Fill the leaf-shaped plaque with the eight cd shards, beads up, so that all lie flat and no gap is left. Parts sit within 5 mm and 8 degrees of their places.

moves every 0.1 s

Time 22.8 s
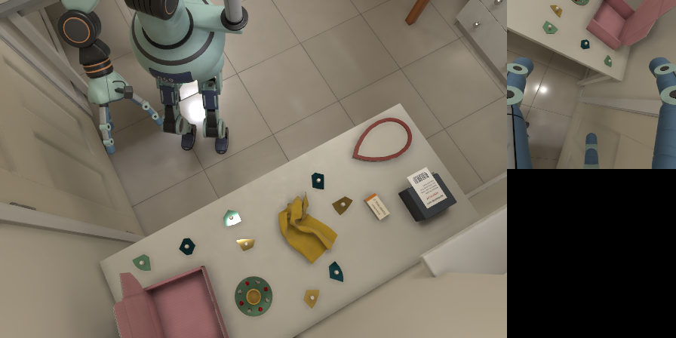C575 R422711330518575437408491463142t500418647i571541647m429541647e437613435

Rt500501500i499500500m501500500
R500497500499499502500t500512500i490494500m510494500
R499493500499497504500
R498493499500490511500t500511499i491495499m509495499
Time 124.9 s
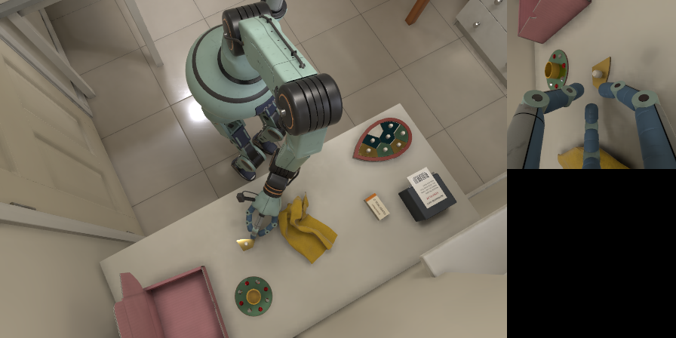C575 R501787274466562429526579556022t500481647i517509646m483510646e528661323

R479510476499497500500
R483513481500498500500
R491512489
R497509496
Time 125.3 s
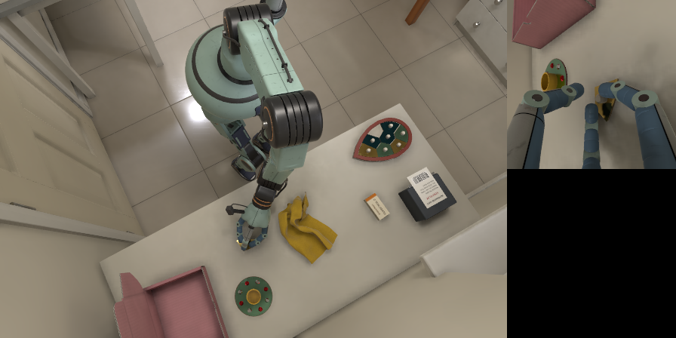C575 R495792266468561428524579556022t500481647i517509646m483510646e521666318

R499506499
hold
hold
hold
Ri494497498m505497498
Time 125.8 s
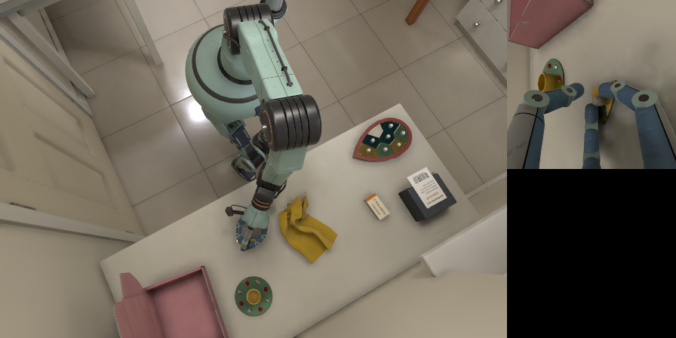C575 R494793266468561428524579556022t500481647i517509646m483510646e520668317

hold
Ri494497498m505497498
Ri494497498m505497499
Ri494498498
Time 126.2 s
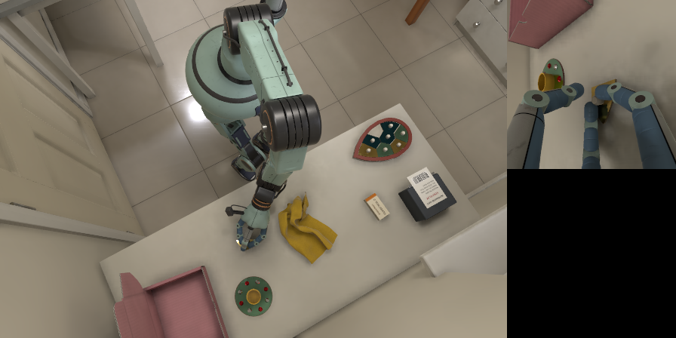C575 R494793266468561428524579556016t500481647i513506645m487507645e520668317

hold
Ri495500499m505499499
Rm505500498
hold
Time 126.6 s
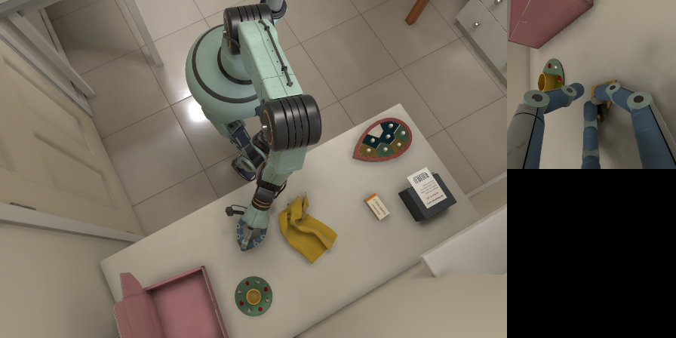C575 R494793266468561428524579556015t500481647i512506645m486506646e520668317

hold
R500493500
R500486500
R500480500
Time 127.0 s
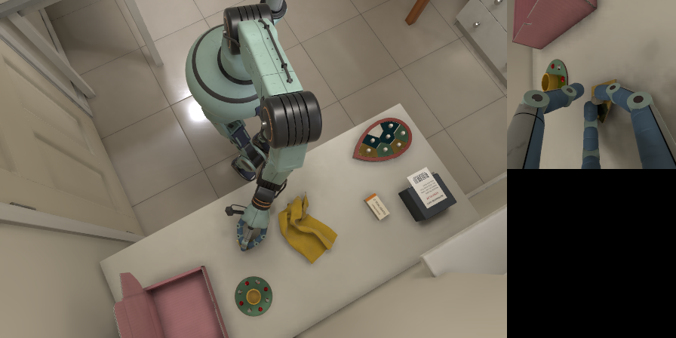C575 R495790266468561428524579556016t500481647i512506646m487506646e520665319

R500479500
R500487500
R500496500
hold
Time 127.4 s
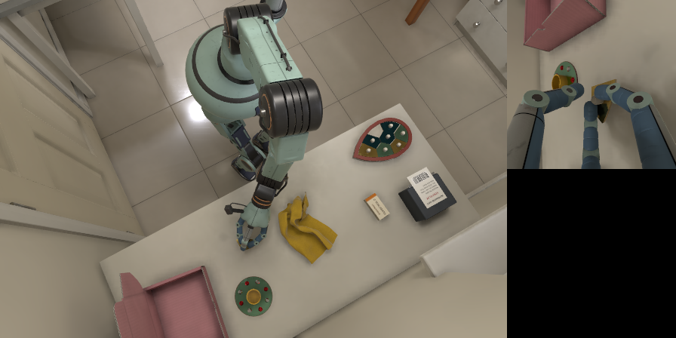C575 R495784266468561428524579556016t500481647i512506646m487506646e520659322

hold
R502496502
R506491505500499500500
R517489514500498500500
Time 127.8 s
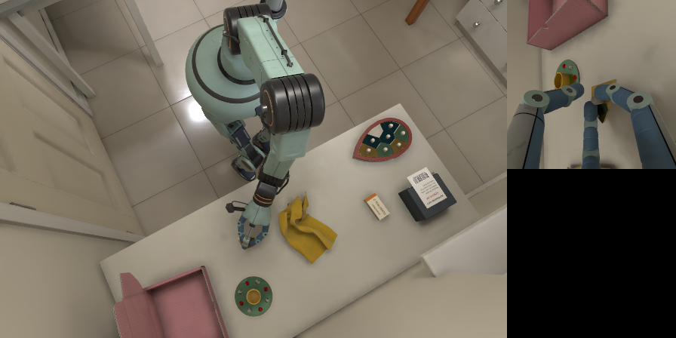C575 R497782268469561427524579557016t500481647i512506646m487506646e520658323

R529489524501497501500
R539490533503495502500
R545491537504493502500
R547493539503492502500
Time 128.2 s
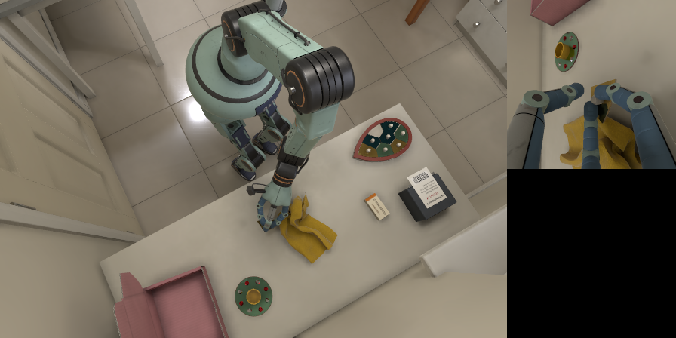C575 R514778283474563427517577561016t500481647i512506646m487506646e532651332

R547495540503491502500
R548496540503490502500
R548496540503489502500
R548496540502489501500
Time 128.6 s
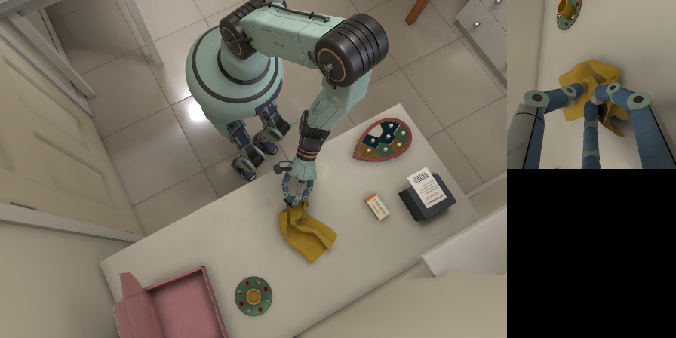C575 R535775300483565426504575566016t500481647i512506646m487506646e546648345

R547497540502488501500
R547498540501488501500
R547499540500488500500
R547499540500488499500
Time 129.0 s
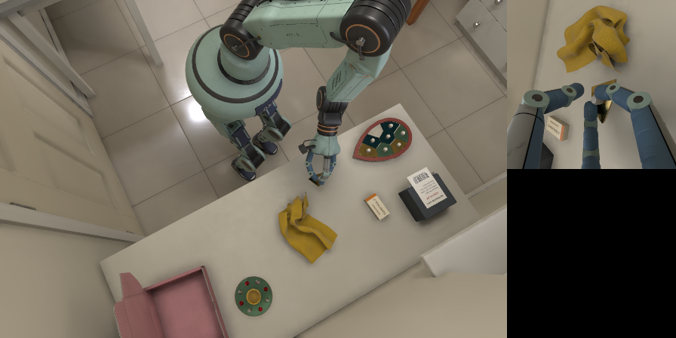C575 R553775316494565425493575566016t500481647i512506646m487506646e559646360

R547499540500488499500
R547500540500489499500
R547501540499490498500
R547502540499491497500
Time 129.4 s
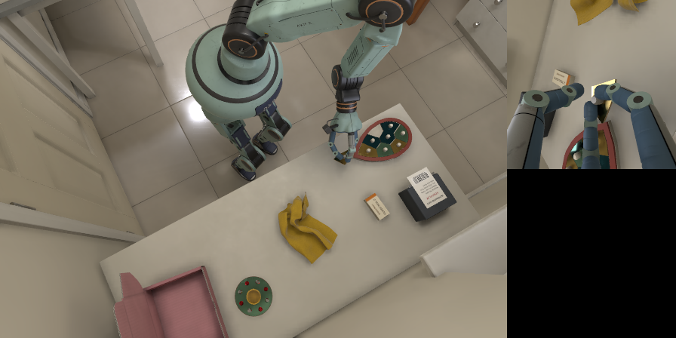C575 R576774335509564424483576562016t500481647i512506646m487506646e567647377

R547503539499492496500
R547504539499494495500
R547507540499495494500
R544511537500497495500
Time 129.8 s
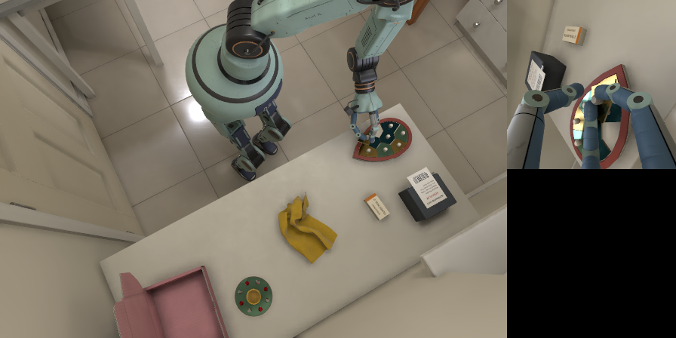C575 R594776351519562424483579560016t500481647i512506646m487506646e574651392

R540514533500498496500
R528516524500499497500
R516515514
R508511506
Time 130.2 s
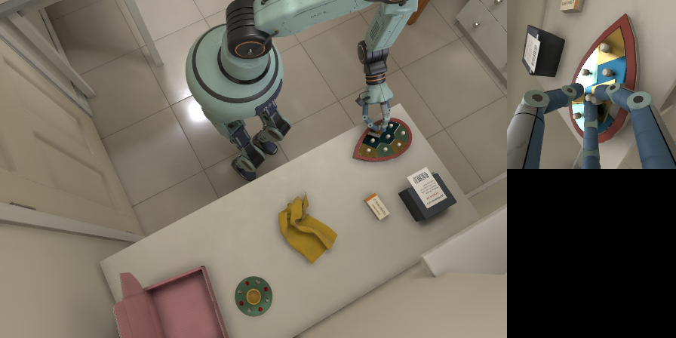C575 R607783362522561424486579559016t500481647i512506646m487506646e580659401

R503507502
R501504501
hold
R500500500
hold
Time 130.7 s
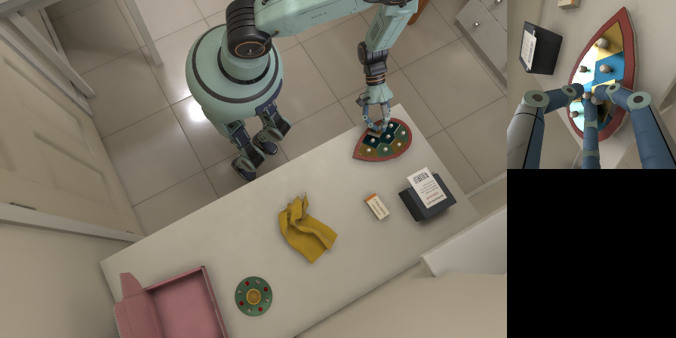C575 R608785362523561424485579559016t500481647i512506646m487506646e581661402

hold
R500503499501499501500
R500506498
R501507499500499501500
R501506499
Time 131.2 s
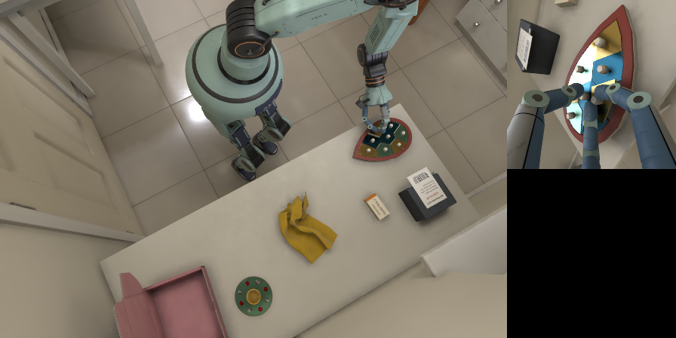C575 R608787362523562425484579560016t500481647i512506646m487506646e581662401

R500505500
R499505500
R500505500
R500504500
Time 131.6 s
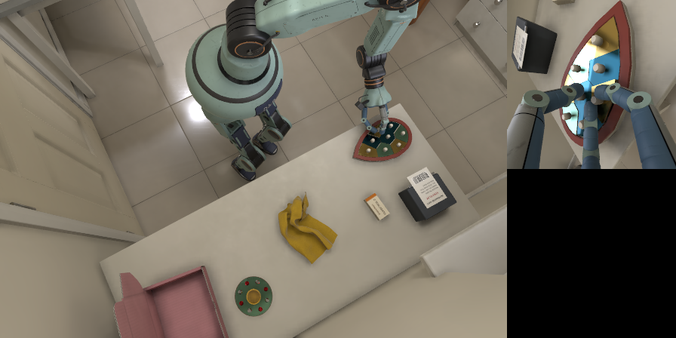C575 R608789362523562425483579559016t500481647i512506646m487506646e583664401

R500503500
R501501499500501500500
hold
R500500500
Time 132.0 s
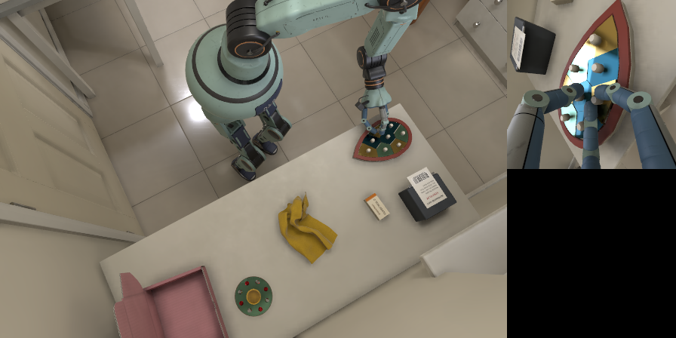C575 R609790362522562424484579559016t500481647i512506646m487506646e583665401

hold
hold
Ri503502500m496502500
Rm497502500
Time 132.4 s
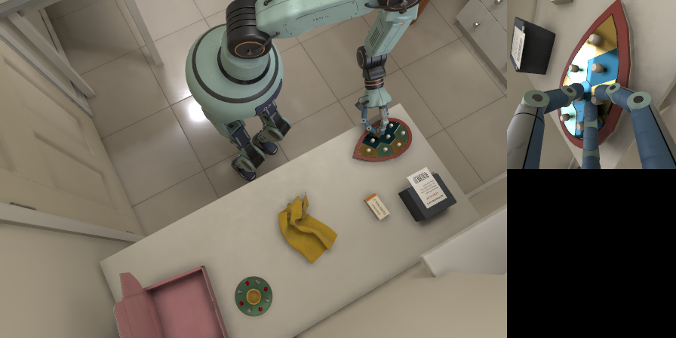C575 R608790362522562424484579559016t500481647i512506646m486507646e583665401

Ri503502500m497502500
Ri503502500m497502500
Ri503502500m499501500
Ri502501501m500501501
Ri501501501
hold
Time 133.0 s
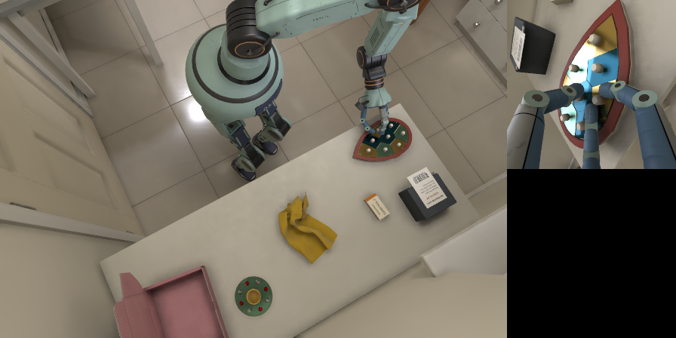C575 R608790362522562424484579559023t500481647i517509647m483510647e583665401

hold
R500495500
R500489500500500499500
R499478501501500498500
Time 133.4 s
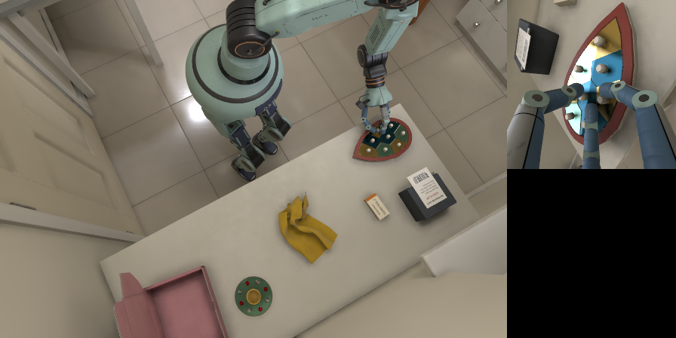C575 R609788362523562424484579560023t500481647i517510647m483509647e582663401

R497466502501500497500
R492456507500500495500
R485452514500501495500
R475462524501501497500
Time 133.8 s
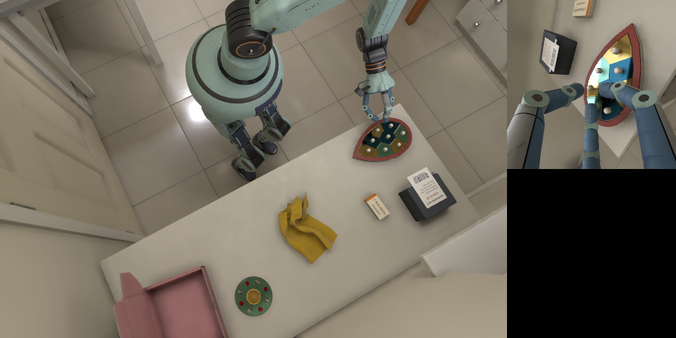C575 R604768366527561425490579561023t500481647i517510647m483509647e571647402

R467476533501501501500
R463491537500501504500
R464502536499500506500
R471505528499500505500
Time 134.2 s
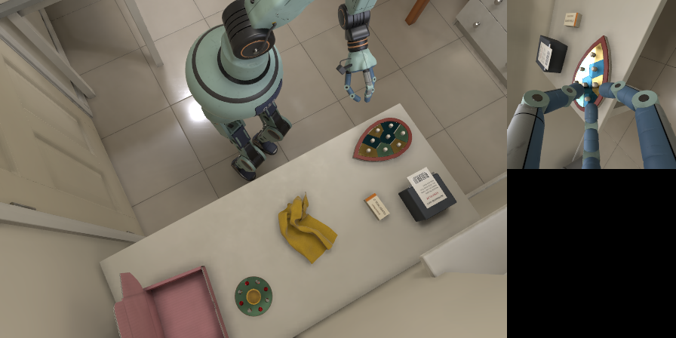C575 R588764381524562425486578560023t500481647i517510647m483509647e563640413

R479505520499500504500
R487503512
R493501506
R497500503
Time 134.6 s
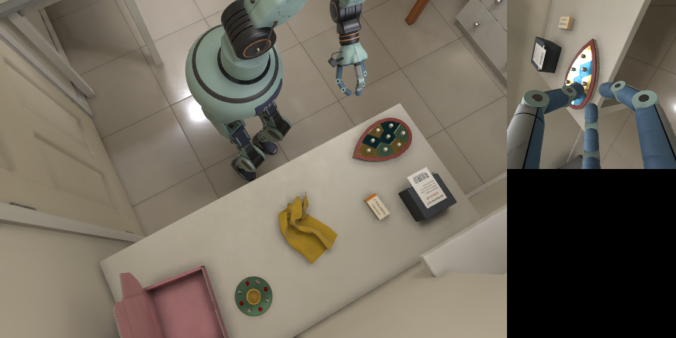C575 R583765386522562425484579560023t500481647i517510647m483509647e562640419

hold
hold
hold
hold
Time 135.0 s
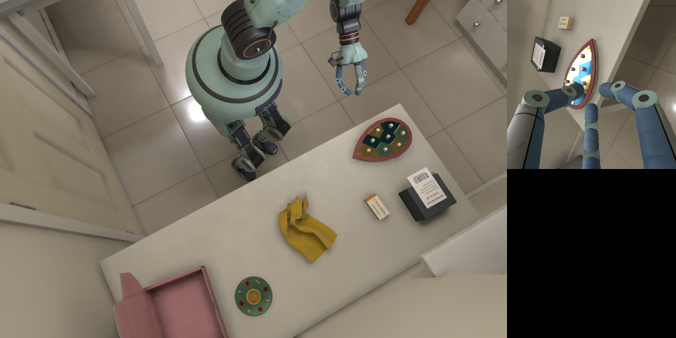C575 R583765386522562425484579560023t500481647i517510647m483509647e562640419

hold
hold
hold
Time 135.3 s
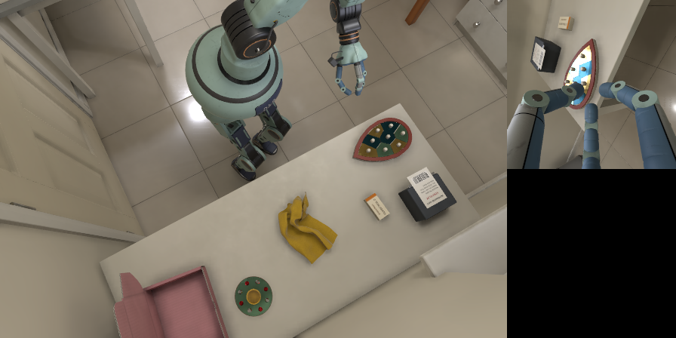C575 R583765386522562425484578560023t500481647i517510647m483509647e562640419

hold
hold
hold
hold
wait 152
done
